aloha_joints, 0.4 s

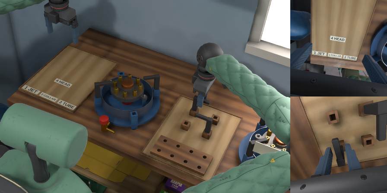R joints 136 46 -123 112 -61 82 -36, 680 -224 90, 0 0 -100, -100 -2 0, 28. L joints 133 61 -100 113 119 -106 51, 606 329 222, 0 0 -100, -5 -100 0, 110. Torso joints 330. Camera -453 -546 1188, 65 32 -69, 47 -88 4
[2.313, 1.056, -1.753, 1.964, 2.085, -1.850, 0.897, 1.00, 2.377, 0.810, -2.144, 1.961, -1.069, 1.433, -0.627, 0.26, 0.330]

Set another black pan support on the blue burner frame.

[2.313, 1.056, -1.753, 1.963, 2.085, -1.850, 0.897, 1.00, 2.376, 0.810, -2.144, 1.960, -1.069, 1.433, -0.628, 0.00, 0.330]
